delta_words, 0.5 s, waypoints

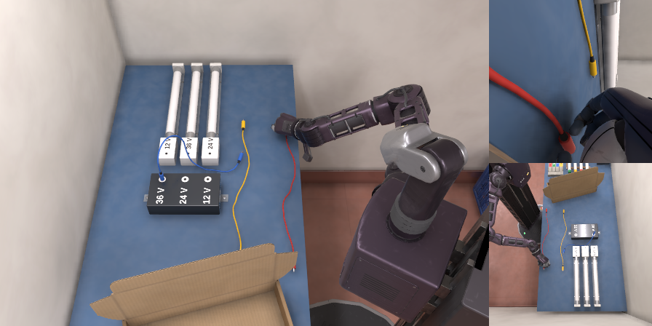R 119 1205 1000, 19 73 66, -96 1 27, 10, tips 14 23 91, 15 55 91, 5 36 63, -8 34 56, -18 33 50. Base. Camera 1211, -1 81 58, 100 1 0

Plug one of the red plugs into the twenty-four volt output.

R down 5 ccw 1 close 7t500505500i500495500m500500500r500500500l500500500 B500500500
